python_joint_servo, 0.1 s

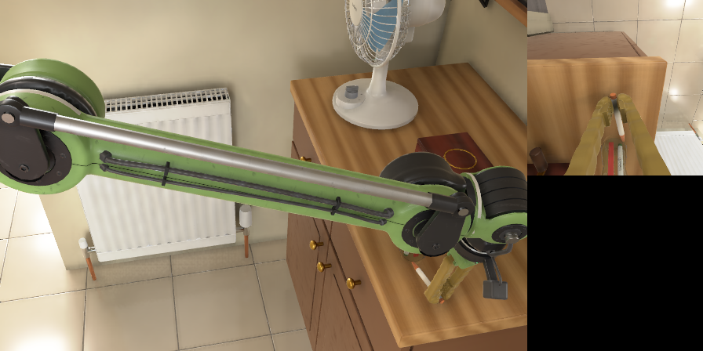R joints -35 75 105 11 92 -110, 852 627 42, -15 14 -98, -57 -82 -3, 6. Torso joints 295. Camera 917 7 784, -41 62 -66, 83 56 0
arm.servo_j([-0.611, 1.317, 1.838, 0.196, 1.597, -1.925])
arm.gripper.move(0.006)
torso.move(0.295)

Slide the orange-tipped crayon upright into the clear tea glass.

arm.servo_j([-0.639, 1.218, 1.876, 0.063, 1.533, -1.923])
arm.gripper.move(0.007)
